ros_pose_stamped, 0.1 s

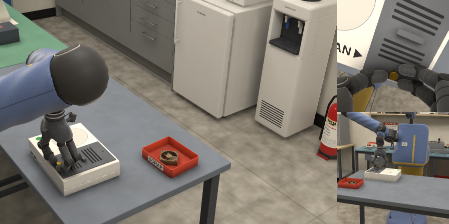R 544 -216 70, 0 -1 -100, 27 -96 0, 19, tips 0 -21 159, 15 20 160, -15 20 160. Camera 14 -1387 1020, 55 66 -51, 79 -62 5
pose: {position: {x: 0.5442, y: -0.2160, z: 0.0698}, orientation: {x: 0.991, y: 0.136, z: -0.002, w: 0.003}}
gripper: {position: 0.0187}
thumb: {thumb_x: 0.0000, thumb_y: -0.0212, thumb_z: 0.1586}
index: {index_x: 0.0152, index_y: 0.0201, index_z: 0.1603}
middle: {middle_x: -0.0152, middle_y: 0.0198, middle_z: 0.1602}

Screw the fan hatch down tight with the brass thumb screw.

pose: {position: {x: 0.5439, y: -0.2166, z: 0.0693}, orientation: {x: 0.942, y: 0.337, z: -0.004, w: 0.003}}
gripper: {position: 0.0191}
index: {index_x: 0.0152, index_y: 0.0203, index_z: 0.1601}
middle: {middle_x: -0.0152, middle_y: 0.0200, middle_z: 0.1603}
